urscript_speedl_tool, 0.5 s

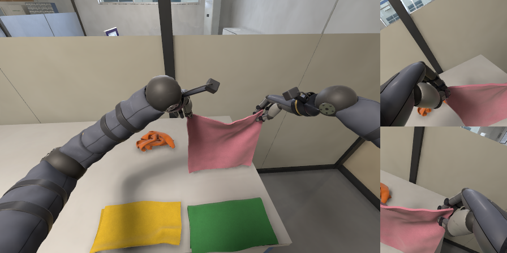R 249 322 460, -36 91 20, -7 -24 97, 0, tips 16 45 122, 27 54 126, 5 54 124, -12 49 122, -28 51 109. L -1 295 441, 24 94 25, 8 24 -97, 0, tips 19 -46 122, 16 -57 125, 4 -53 123, -12 -51 122, -28 -53 110. Base. Head 0 38. Camera 1436, 0 62 79, 100 0 0

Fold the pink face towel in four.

speedl(in_tool([0.000, 0.000, 0.000, 0.00, 0.00, 0.00]), a=5) # right
rq_move(255) # right
set_thumb([0.000, 0.000, 0.000]) # right
set_index([0.000, 0.000, 0.000]) # right
set_middle([0.000, 0.000, 0.000]) # right
set_ring([0.000, 0.000, 0.000]) # right
set_little([0.000, 0.000, 0.000]) # right
speedl(in_tool([0.000, 0.000, 0.000, 0.00, 0.00, 0.00]), a=5) # left
rq_move(255) # left
set_thumb([0.000, 0.000, 0.000]) # left
set_index([0.000, 0.000, 0.000]) # left
set_middle([0.000, 0.000, 0.000]) # left
set_ring([0.000, 0.000, 0.000]) # left
set_little([0.000, 0.000, 0.000]) # left
set_base([0.000, 0.000, 0.000])
set_head([0.00, 0.00])
